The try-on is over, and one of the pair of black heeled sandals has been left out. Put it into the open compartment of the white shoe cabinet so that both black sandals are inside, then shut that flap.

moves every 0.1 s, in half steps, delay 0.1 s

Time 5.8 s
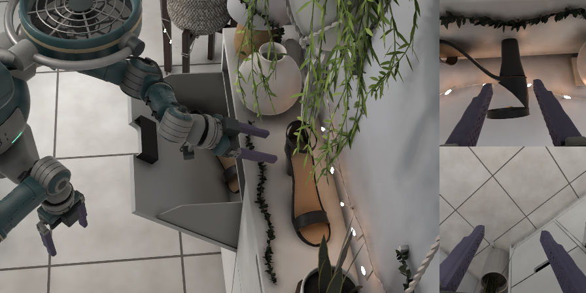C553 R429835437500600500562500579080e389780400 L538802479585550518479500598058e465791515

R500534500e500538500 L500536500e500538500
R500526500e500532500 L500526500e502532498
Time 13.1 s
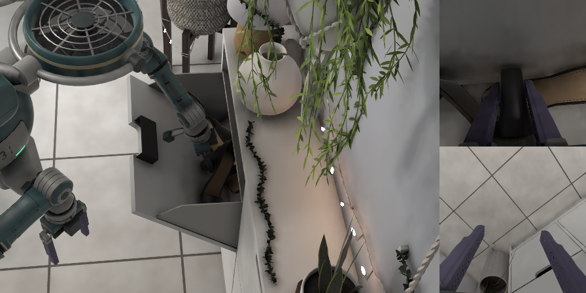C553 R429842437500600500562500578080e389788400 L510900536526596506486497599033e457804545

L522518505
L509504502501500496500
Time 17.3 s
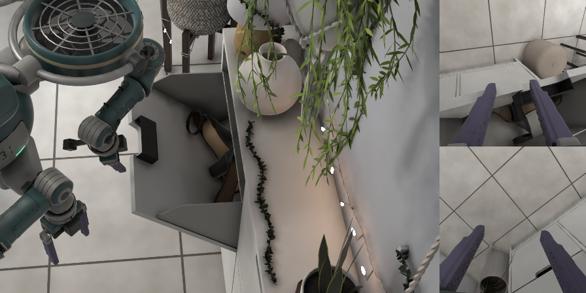C553 R429842437500600500562500578080e389788400 L449857505513591539482464591047e466794531

L508572500501500504500
L513550501
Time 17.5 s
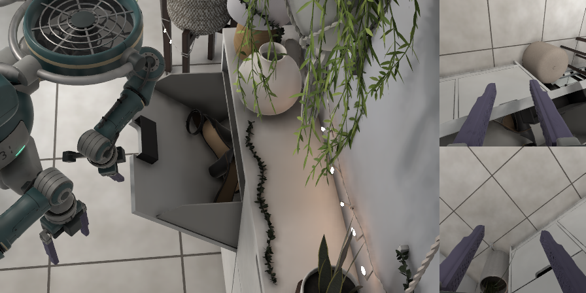C553 R429842437500600500562500578080e389788400 L449866505512591540482463591047e466796530

L508522500
L502504500
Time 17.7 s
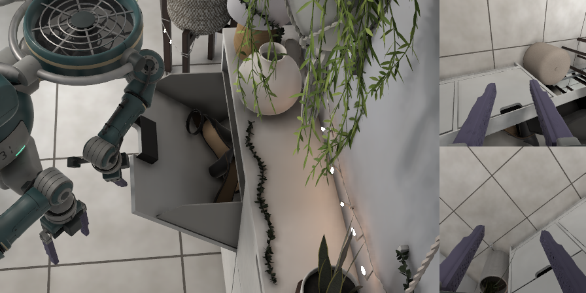C553 R429842437500600500562500578080e389788400 L450868505511591540483463591047e465797530

hold
hold
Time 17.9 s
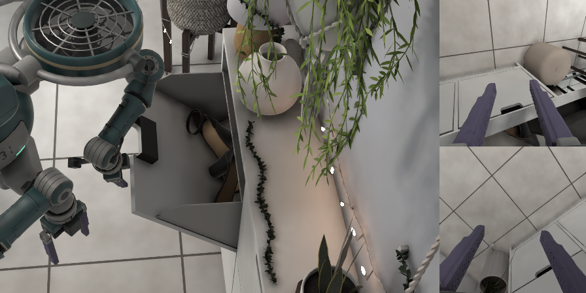C553 R429842437500600500562500578080e389788400 L450868505511591539483463591047e465797530

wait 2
L498500500
hold
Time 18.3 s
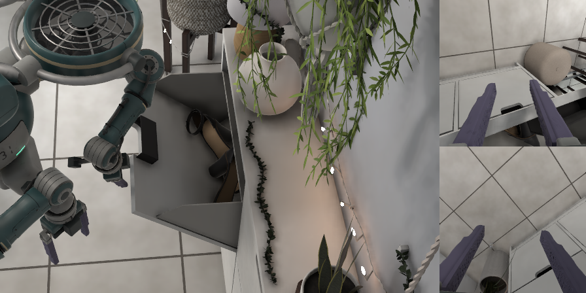C553 R429842437500600500562500578080e389788400 L450868505511591539483463591047e465797530

hold
hold
L519478502501500496500
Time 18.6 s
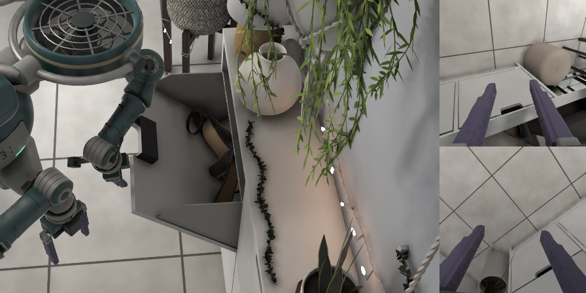C553 R429842437500600500562500578080e389788400 L450868505511591539483463591047e465797530

L540454503500500492500
L557440506501502487500
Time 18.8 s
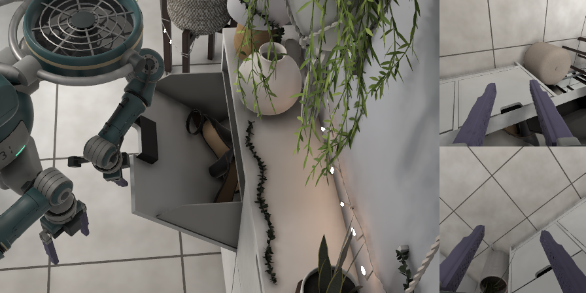C553 R429842437500600500562500578080e389788400 L453865506513591539482463591047e466794532

L572432509502500481500
L584430510503500479500
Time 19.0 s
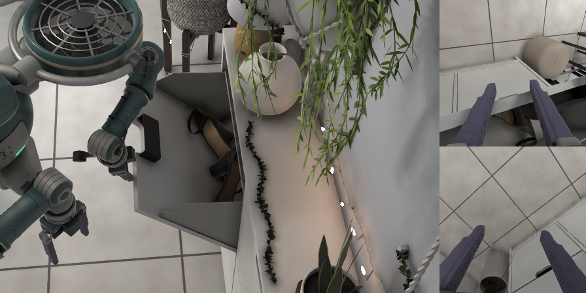C553 R429842437500600500562500578080e389788400 L459859506518590540481464591047e466790534

L586436510503500479500e503452514
L590442509503500477500
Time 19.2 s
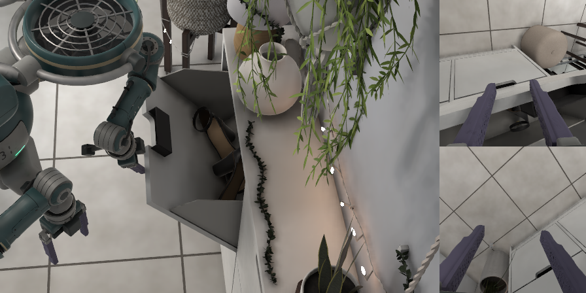C553 R429842437500600500562500578080e389788400 L467851507524588541478464591047e466785536

L592448510503500477500
L592456510503500477500
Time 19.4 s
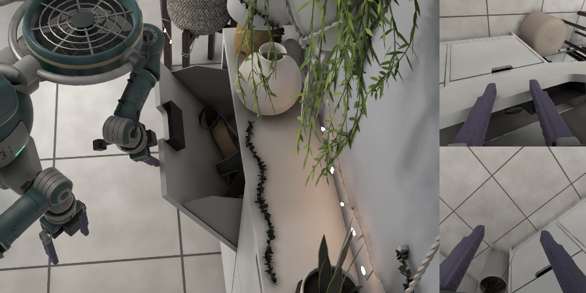C553 R429842437500600500562500578080e389788400 L477845508532585541475466590047e466782538

L590464511503500477500
L578472509502500481500
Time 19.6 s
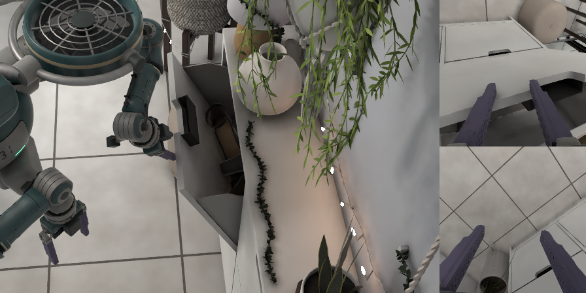C553 R429842437500600500562500578080e389788400 L487841510539582542472467590047e466781539

L567480508502500483500
L554486504501502485500
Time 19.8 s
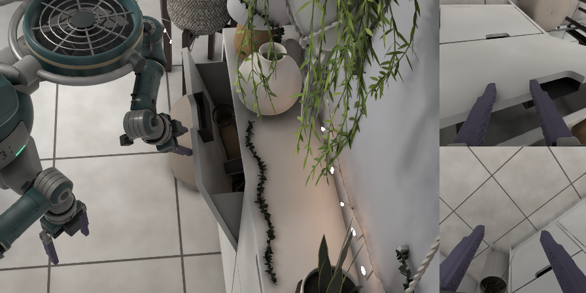C553 R429842437500600500562500578080e389788400 L495838511544579543470468590047e466781539

L544492503501502487500
L538494504502500489500
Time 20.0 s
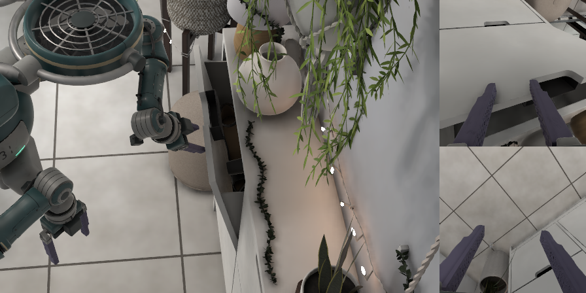C553 R429842437500600500562500578080e389788400 L501836511548577543469469590047e466781539

L533496503500500492500
L531496503500500492500
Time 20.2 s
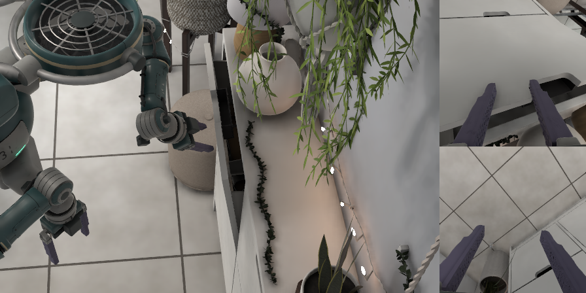C553 R429842437500600500562500578080e389788400 L505836512550574544467470589047e466781539

L532496505501500494500
L531498503501502494500
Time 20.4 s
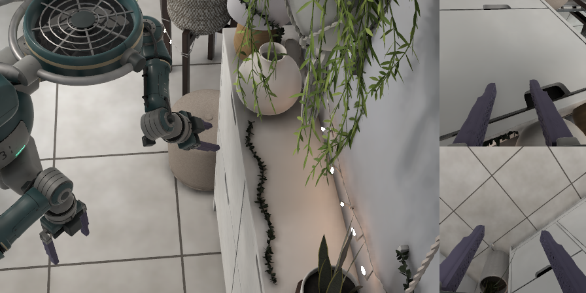C553 R429842437500600500562500578080e389788400 L509835512552573544466470589047e466781539

L531498503500502492500
L530500504500500492500
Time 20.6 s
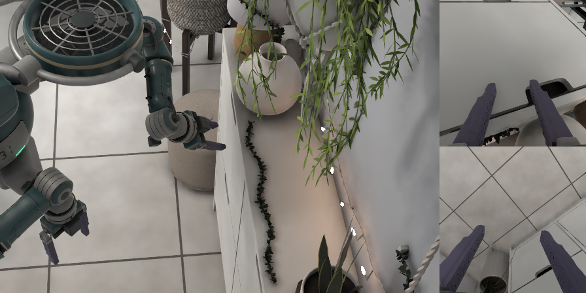C553 R429842437500600500562500578080e389788400 L512835512554572544466471589047e466781539

L527500502500500492500
L516500500501500496500
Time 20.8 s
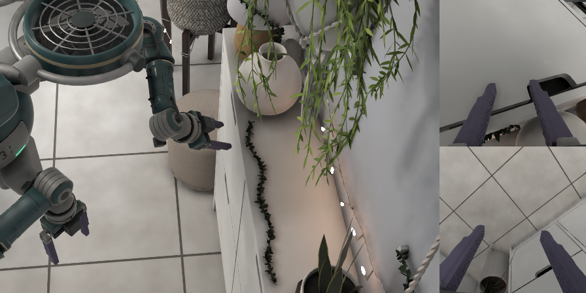C553 R429842437500600500562500578080e389788400 L515835513556570544465472589047e466781538

hold
hold
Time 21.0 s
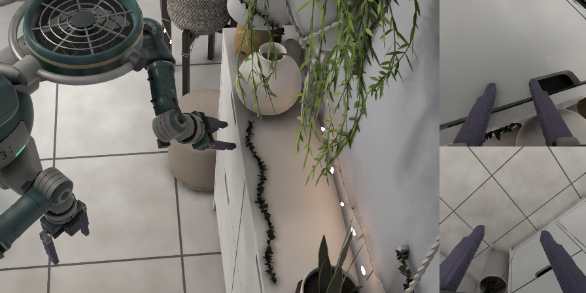C553 R429842437500600500562500578080e389788400 L517835513557569544465472589047e466781538

hold
L476490493500500500532e500492502
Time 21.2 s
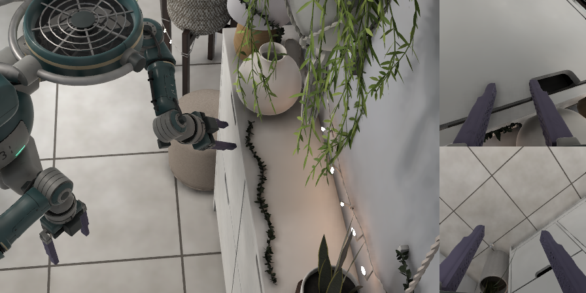C553 R429842437500600500562500578080e389788400 L517835513557569544465472589047e466781538

L449482485e500488502
L430476479e503490493
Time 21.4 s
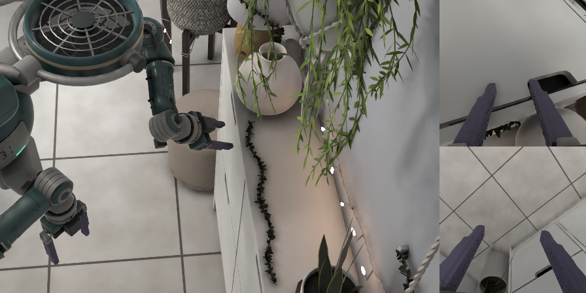C553 R429842437500600500562500578080e389788400 L511833511558569544465472589049e466780538

L421472475e505488487
Re500500500 L429474477e506484480
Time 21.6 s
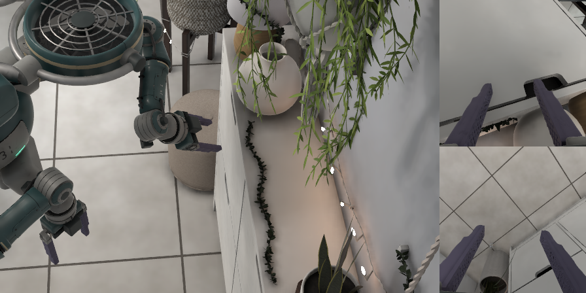C553 R429842437500600500562500578080e389788400 L503830508558569544465472589068e466779537

L445482484e504476483
L470490492e503484485
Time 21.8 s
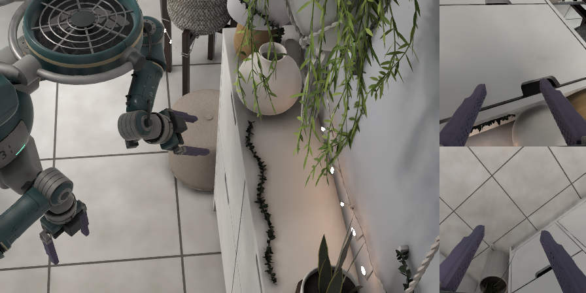C553 R429842437500600500562500578080e389788400 L497828506558569544465472590079e467777535

Le501494496
hold
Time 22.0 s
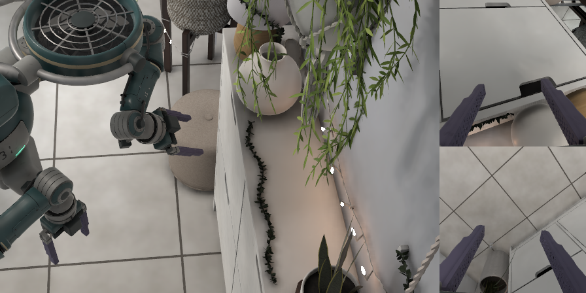C553 R429842437500600500562500578080e389788400 L495827506558569544465472589079e467776534

L500500500500500500500
hold
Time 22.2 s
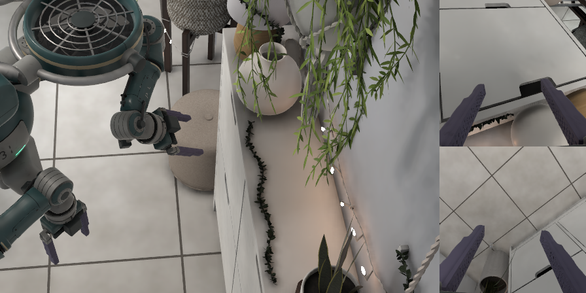C553 R429842437500600500562500578080e389788400 L495827506558569544465472589079e467776534

hold
hold
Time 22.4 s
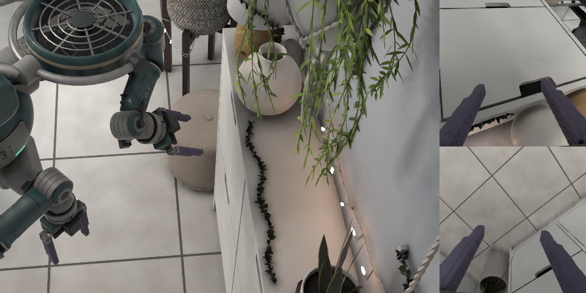C553 R429842437500600500562500578080e389788400 L495827506558569544465472589079e467776534

hold
hold
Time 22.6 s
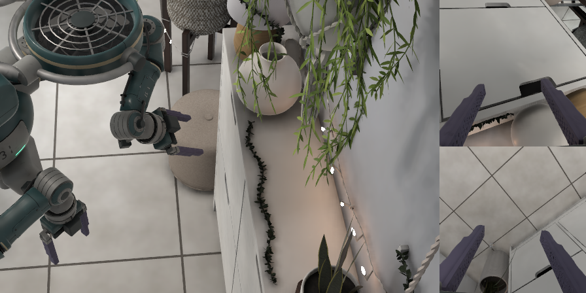C553 R429842437500600500562500578080e389788400 L495827506558569544465472589079e467776534

hold
hold
